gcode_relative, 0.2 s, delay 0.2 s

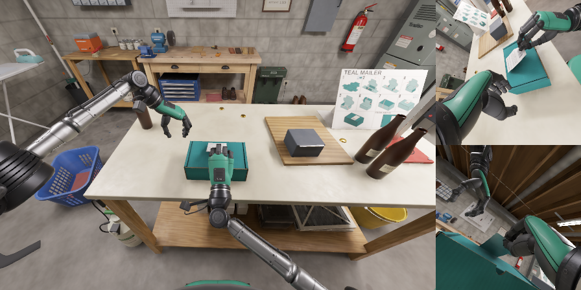R 493 4 1028, 95 -4 -32, 32 4 95, 0, tips 15 44 123, 21 53 125, 5 54 125, -12 48 120, -27 50 109. L 566 155 1050, -2 9 -100, -23 97 9, 40, tips 15 -20 124, 21 -74 125, 4 -74 126, -12 -75 122, -28 -77 109. Base. Head 0 42. Camera 93 0 1438, 73 0 -68, 0 -100 0

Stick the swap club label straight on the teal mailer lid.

T1 G91 G1 X-1.9 Y0.2 Z-2.2
